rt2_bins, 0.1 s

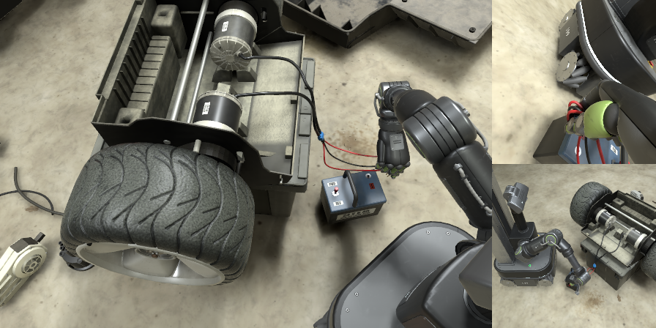R 358 -245 150, 5 8 -100, -86 51 0, 0, tips 15 45 113, 18 72 113, 7 50 63, -12 48 56, -26 45 52. Camera 172 295 1119, 42 -23 -88, -63 -77 -10

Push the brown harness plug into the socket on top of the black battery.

0 128 129 126 128 128 128 255 128 128 128 128 128 128 128 128 128 128 128 128 128 128 128
